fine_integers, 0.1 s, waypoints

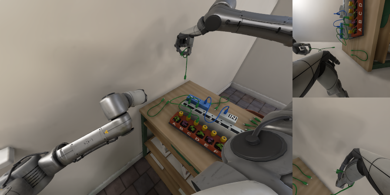R 587 -508 353, 11 -11 -99, 94 32 7, 0, tips 18 40 122, 20 61 123, 7 49 67, -11 46 60. L 563 -211 174, 76 -12 -64, 11 99 -5, 74, tips 9 10 133, 16 -113 134, 7 -47 81, -11 -44 71. Base. Head -28 42. Camera 128 -43 607, 65 -35 -67, -47 -88 0
58703,-50848,35310,17432,24234,-401,0,1795,3985,12162,1984,6078,12253,712,4926,6731,-1074,4642,5969,56269,-21074,17446,974,22696,-1179,7392,873,1020,13298,1619,-11257,13412,673,-4727,8061,-1072,-4350,7099,0,0,0,-4949,7328

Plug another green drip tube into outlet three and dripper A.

58494,-47981,43152,16371,22533,-2265,0,2099,6794,10734,2437,3528,10560,613,4889,6696,-1070,4557,6029,56297,-21119,17450,877,22701,-1180,7334,827,1021,13315,1650,-11193,13365,671,-4735,8061,-1074,-4364,7062,-2,-3,-3,-4925,7328
